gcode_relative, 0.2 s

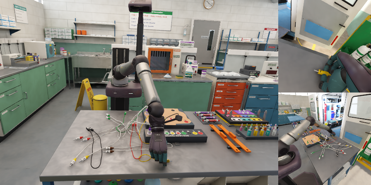R 791 224 -3, 8 19 -98, 98 -20 4, 1, tips 18 34 106, 19 56 108, 7 45 63, -10 43 56, -22 42 51. Base. Camera 1384 43 506, -95 9 -30, 7 100 5

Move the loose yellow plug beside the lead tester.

G91 G1 X0.0 Y0.0 Z0.0 A0.0 B0.0 C0.0 S0.0
M100 (thumb) -0.1 -4.9 2.1
M100 (index) -0.8 5.0 2.4
